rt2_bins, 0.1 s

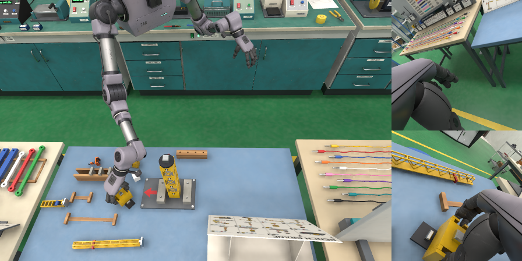R 498 -598 769, 0 0 -100, 14 -99 0, 50, tips 15 15 124, 24 80 125, 5 80 125, -11 40 61, -27 38 55. L 396 329 968, 0 0 -100, -100 0 0, 96, tips 15 12 123, 26 -105 124, 5 -106 125, -16 -106 122, -40 -102 103. Base. Camera 1083 -616 1802, -48 40 -79, 68 74 -4

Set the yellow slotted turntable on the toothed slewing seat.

0 128 128 129 128 128 128 161 128 128 128 128 128 128 128 128 128 128 128 128 128 129 127 128 128 128 128 128 128 0 128 128 128 128 128 128 128 128 128 128 128 128 128 128 128 128 128 128
